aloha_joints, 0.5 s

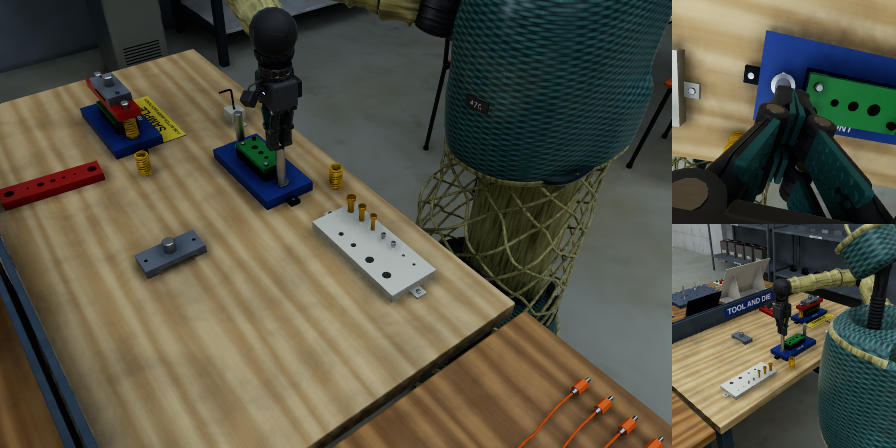R joints 103 57 86 127 -81 -92 79, 581 -207 961, 1 -1 -100, -17 -99 1, 0. Torso joints 561. Base. Camera 1162 624 1632, -50 -56 -67, -75 66 1
[1.793, 0.998, 1.504, 2.208, -1.415, -1.607, 1.375, 0.00, 0.561, 0.000, 0.000, 0.000]

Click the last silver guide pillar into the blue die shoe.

[1.771, 1.001, 1.472, 2.214, -1.455, -1.572, 1.374, 0.00, 0.560, 0.000, 0.000, 0.000]
